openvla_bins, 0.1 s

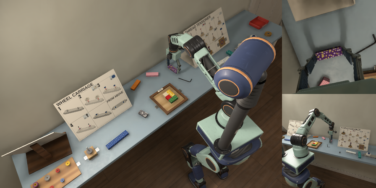R 250 -204 1625, 11 59 80, 65 56 -51, 95. Base. Camera 1217, -10 -60 -79

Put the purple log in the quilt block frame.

127 123 121 128 128 128 164 128 128 128
